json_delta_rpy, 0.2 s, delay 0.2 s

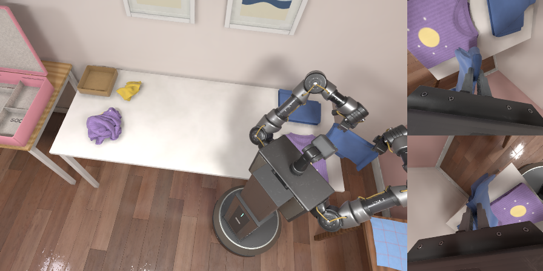R 554 -126 1123, 24 8 -97, -93 -28 -25, 10. L 499 64 1122, 25 8 -97, 93 27 26, 10. Base. Camera -600 -117 2344, 29 39 -88, 84 -54 4

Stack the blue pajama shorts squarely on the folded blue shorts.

{"right": {"grip": 0.06}, "left": {"grip": 0.05}, "base": {"forward": 21.3, "left": 1.2, "turn_left": 6.9}}
